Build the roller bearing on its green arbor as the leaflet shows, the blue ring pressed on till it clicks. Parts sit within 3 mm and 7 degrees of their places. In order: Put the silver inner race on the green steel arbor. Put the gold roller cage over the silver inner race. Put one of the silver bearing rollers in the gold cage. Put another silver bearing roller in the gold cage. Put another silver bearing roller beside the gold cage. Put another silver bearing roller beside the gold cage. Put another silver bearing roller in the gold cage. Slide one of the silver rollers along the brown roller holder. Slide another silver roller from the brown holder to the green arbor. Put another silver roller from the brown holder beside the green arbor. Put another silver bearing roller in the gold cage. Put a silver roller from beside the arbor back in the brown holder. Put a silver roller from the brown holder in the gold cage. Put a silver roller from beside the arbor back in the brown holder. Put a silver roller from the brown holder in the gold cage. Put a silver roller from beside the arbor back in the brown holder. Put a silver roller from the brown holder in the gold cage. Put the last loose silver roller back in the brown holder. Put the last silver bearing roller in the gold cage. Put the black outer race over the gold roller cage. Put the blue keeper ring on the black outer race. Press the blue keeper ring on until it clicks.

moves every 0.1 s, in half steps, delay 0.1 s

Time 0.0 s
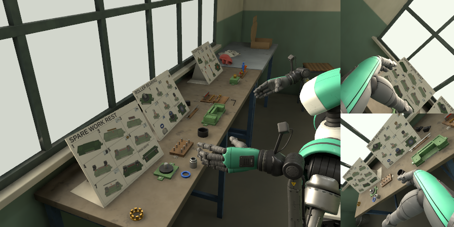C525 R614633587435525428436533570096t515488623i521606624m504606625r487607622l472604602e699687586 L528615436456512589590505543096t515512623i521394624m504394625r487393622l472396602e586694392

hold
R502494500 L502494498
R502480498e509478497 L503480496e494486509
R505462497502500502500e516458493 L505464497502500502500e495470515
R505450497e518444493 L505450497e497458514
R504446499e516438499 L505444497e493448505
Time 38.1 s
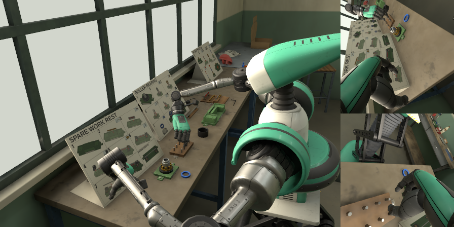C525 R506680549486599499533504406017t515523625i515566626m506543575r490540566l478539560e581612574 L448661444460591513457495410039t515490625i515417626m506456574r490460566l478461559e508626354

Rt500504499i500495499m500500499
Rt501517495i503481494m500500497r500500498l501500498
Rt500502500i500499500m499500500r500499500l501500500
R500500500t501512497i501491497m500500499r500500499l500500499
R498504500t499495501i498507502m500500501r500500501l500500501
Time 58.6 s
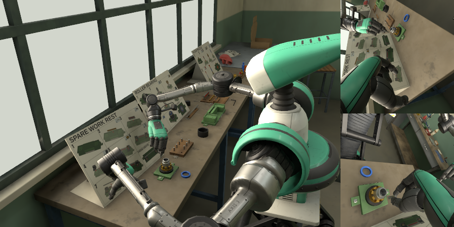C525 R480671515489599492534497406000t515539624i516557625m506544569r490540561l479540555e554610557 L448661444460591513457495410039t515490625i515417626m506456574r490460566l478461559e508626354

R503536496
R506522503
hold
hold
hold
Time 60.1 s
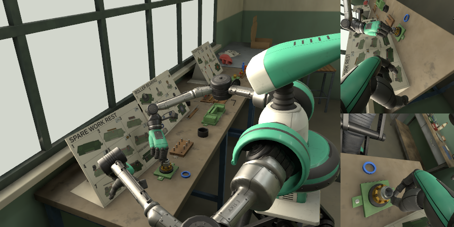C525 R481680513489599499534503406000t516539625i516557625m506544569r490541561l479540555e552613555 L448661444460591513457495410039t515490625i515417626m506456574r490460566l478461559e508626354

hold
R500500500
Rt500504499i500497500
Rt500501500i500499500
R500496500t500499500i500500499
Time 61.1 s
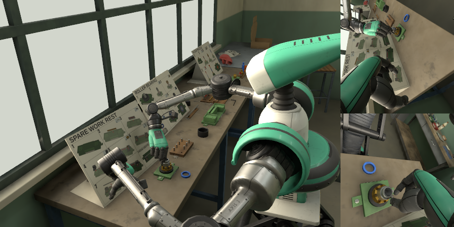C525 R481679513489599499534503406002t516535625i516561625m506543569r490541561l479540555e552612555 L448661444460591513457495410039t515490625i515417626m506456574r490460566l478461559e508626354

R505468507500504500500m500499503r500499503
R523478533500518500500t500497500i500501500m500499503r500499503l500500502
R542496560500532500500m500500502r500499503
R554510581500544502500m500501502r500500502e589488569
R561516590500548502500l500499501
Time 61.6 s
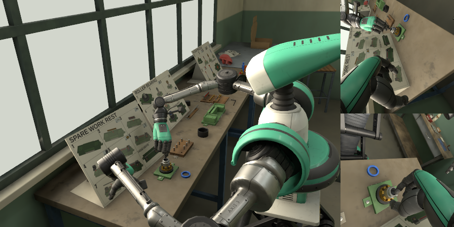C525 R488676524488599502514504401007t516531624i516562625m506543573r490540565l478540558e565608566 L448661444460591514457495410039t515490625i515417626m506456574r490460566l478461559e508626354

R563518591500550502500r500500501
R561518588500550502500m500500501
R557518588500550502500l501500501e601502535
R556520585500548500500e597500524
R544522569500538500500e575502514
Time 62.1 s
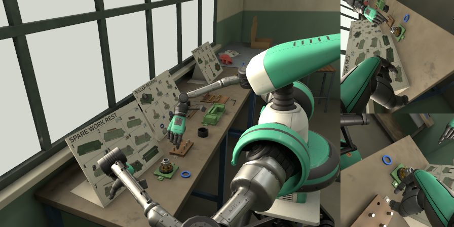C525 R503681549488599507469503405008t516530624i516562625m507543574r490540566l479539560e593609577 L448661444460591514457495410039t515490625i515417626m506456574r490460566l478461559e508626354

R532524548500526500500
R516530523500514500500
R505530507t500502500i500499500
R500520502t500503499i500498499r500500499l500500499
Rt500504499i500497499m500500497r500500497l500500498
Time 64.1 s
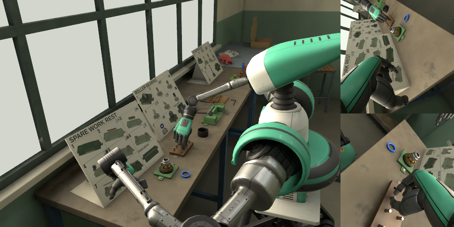C525 R508688556489599509457503410004t515533624i516560626m506543575r490540566l478539559e599611578 L448661444460591513457495410039t515490625i515417626m506456574r490460566l478461559e508626354

R502498502502500500500
R502498502
hold
hold
hold
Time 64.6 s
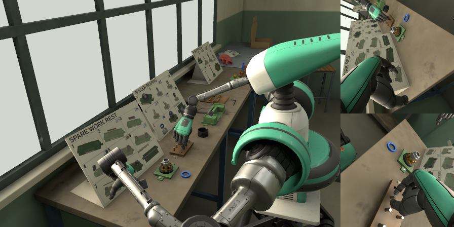C525 R508688556489599509457504410004t515533624i516560626m506543575r490540566l478539559e599611578 L448661444460591513457495410039t515490625i515417626m506456574r490460566l478461559e508626354

Rt500504500i501493499
hold
Ri501494500
Rt500501500i500499500
Rt500503499i500496498m500500498r500500499l501500499
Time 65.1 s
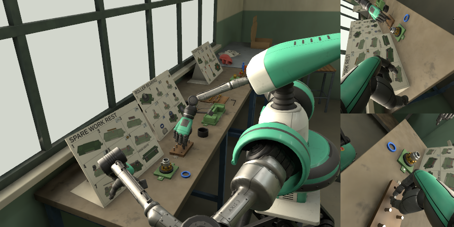C525 R508688556489599509457504410000t515535624i516555626m506543575r490540566l478539559e599611578 L448661444460591513457495410039t515490625i515417626m506456574r490460566l478461559e508626354

Rm500500497r500500497l501501498
Rt500506499i501494499m500500497l501500497
Ri501495499m500500497r500500497l500500498
Rm500500497r500501498l500501498
Rr500501498
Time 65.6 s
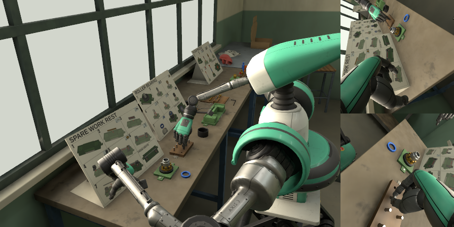C525 R508688556489599509457504410000t515536625i516555626m506543570r490541562l479540556e599611578 L448661444460591513457495410039t515490625i515417626m506456574r490460566l478461559e508626354

hold
hold
R500498500
R500496500
R500494500
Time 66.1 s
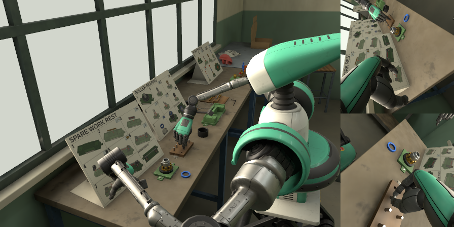C525 R508687556489599509457504410000t515537625i516555626m506543569r490541561l479541555e599611578 L448661444460591513457495410039t515490625i515417626m506456574r490460566l478461559e508626354

R500494500
R500494500
hold
hold
hold
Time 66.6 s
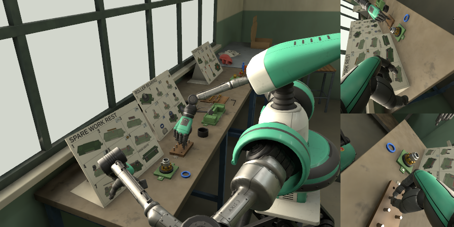C525 R508686556489599509457504410000t515537625i516555626m506543569r490541561l479541555e600611578 L448661444460591513457495410039t515490625i515417626m506456574r490460566l478461559e508626354

R500492500
R500480500
R500458500
R495444493t502505498m500500499
R474450463498500500500e482478497
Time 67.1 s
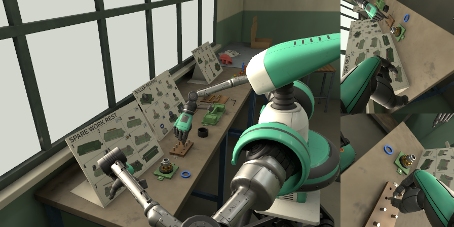C525 R508679556489599509457504410000t515537625i516555626m506543569r490541561l479541555e601609578 L448661444460591513457495410039t515490625i515417626m506456574r490460566l478461559e508626354

R451466432498500502500e448478493
R434482415496500501500e429482487
R429492408496500501500e424494484
R430490406495498503500e419492477
R433496409495498503500e418492471
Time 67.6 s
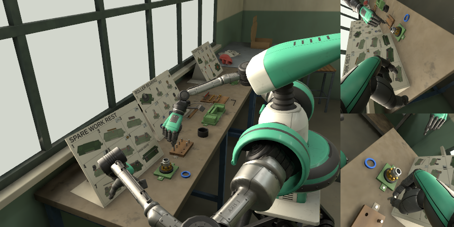C525 R492674534488599506458500409000t516537624i516555626m507543568r490541561l479541555e583605575 L448661444460591513457495410039t515490625i515417626m506456574r490460566l478461559e508627354

R436494417495500503500
R450508430
R467518455498500502500
R486524479
R497518495
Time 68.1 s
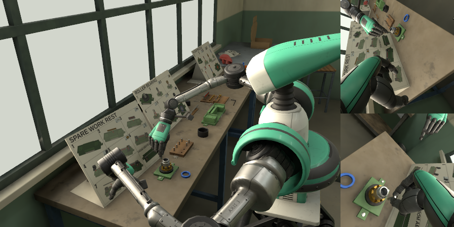C525 R480675519487599503458498409000t516537624i516555626m507543568r490541561l479541555e570605569 L448661443460591513457495410039t515490625i515417626m506456574r490460566l478461559e508626354

hold
R502500500500500502500
hold
R500500500
R500500500
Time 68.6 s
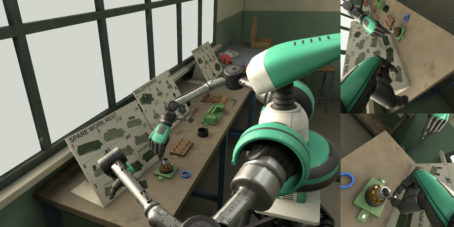C525 R480677518486599503458497409000t516537624i516555626m507543568r490541561l479541555e569606568 L448661444460591513457495410039t515490625i515417626m506456574r490460566l478461559e508626354

R503502496
R506504491t500504499
R505506493
R503506496
R500508500
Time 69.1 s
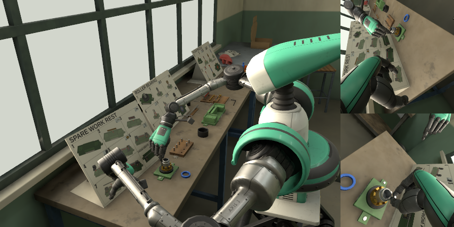C525 R481678517486599503458497409000t516536624i517554626m507543568r490541561l479541555e569607568 L448661444460591513457495410039t515490625i515417626m506456574r490460566l478461559e508626354

R500508502
R498506502
R500506500
hold
hold
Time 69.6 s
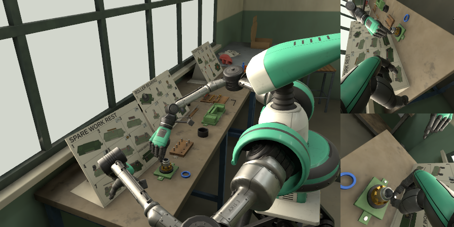C525 R481680517486599503458497409000t515536624i517554626m507543568r490541561l479541555e569608568 L448661444460591513457495410039t515490625i515417626m506456574r490460566l478461559e508626354

hold
hold
R500498500t500502499i500497499
R500496500t500500499i500499500
Rt500499500i500501500
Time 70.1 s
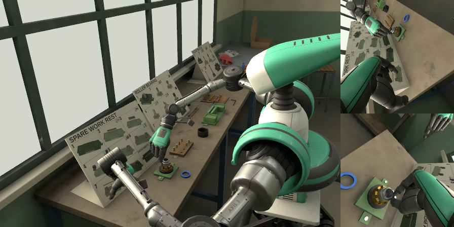C525 R481680517486599503458497409000t515535624i516555626m507543568r490541561l479541555e569608568 L448661444460591513457495410039t515490625i515417626m506456574r490460566l478461559e508626354

R500496500t500499500i500502500
R500494500t500498500i500503499
R500492500t500497500i500503500
R502482500t500497500i499506500m500500502r500500502l500500501
R503472507500504500500l500499503e511480504
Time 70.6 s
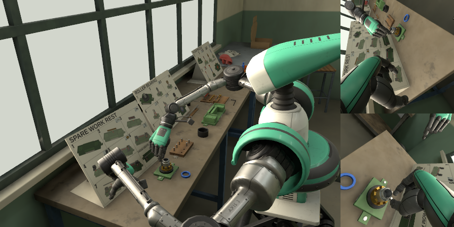C525 R481678517486599503458497409004t515532624i516559626m507543569r490541561l479541555e569607569 L448661444460591513457495410039t515490625i515417626m506456574r490460566l478461559e508626354

R517476528500514500500t500499500i499504500m500500502l500498503e530476514
R536490549502526498500m500500502r500500502l500499503e555476524
R550504570503536496500m500500502e566474526
R554512581503540496500m500500502r500500502
R556514583502542498500m500500502
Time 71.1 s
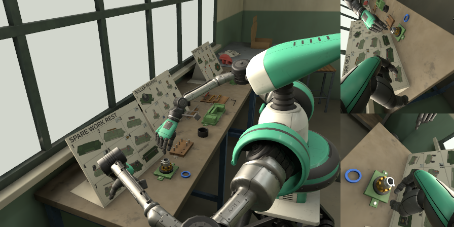C525 R488676529488599507440498420007t515531624i515563626m507543572r490541564l478539559e579602573 L448660444460591514457495410039t515490625i515417626m506456574r490460566l478461559e508626354

R556516581503542496500m500500502r500499501e585516526
R556514583503542496500r500499501e588532520 Le500506500
R556516583503542496500e585536513
R554512583505542497500e578524506
R551518576503538496500
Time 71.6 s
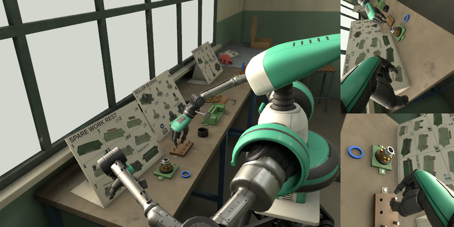C525 R504680552494599512414501449007t515531624i515563626m507543574r490540566l478539559e602605578 L448660444460591514457495410039t515490625i515417626m506456574r490460566l478461559e508626354

R538520560502530498500
R525526539502520498500e533520498
R513528521502510498500
R504528509t500502500i500497500
R502518500i500496499
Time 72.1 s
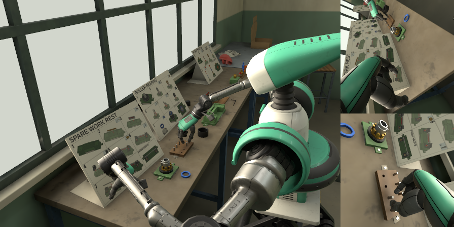C525 R511686564498599514406503467007t515531624i515563626m507543574r490540566l478539559e614611578 L448661444460591513457495410039t515490625i515417626m506456574r490460566l478461559e508626354

Rt500504499i501495498m500500497r500500498l501500498
Rt500499500i500499500m499500500r499500500l501500500
R500498500t500502500i500497500m500500499r500500499l500500499
Rt500502500m500500498r500501498l500500498
Rt500500501i500502500m500500501r500500501l500500501
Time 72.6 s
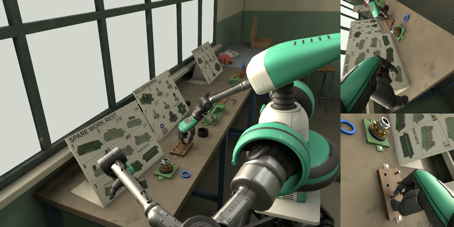C525 R512688564498599514406503467002t515534624i516557625m506543573r490540565l479539558e613611578 L448661444460591513457495410039t515490625i515417626m506456574r490460566l478461559e508626354

hold
hold
hold
R500500498
hold
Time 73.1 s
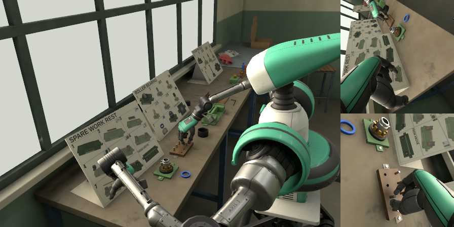C525 R512688564498599514406503467003t515533625i516560625m506543574r490540566l479539560e613611578 L448661444460591513457495410039t515490625i515417626m506456574r490460566l478461559e508626354

hold
R500500498
hold
hold
hold
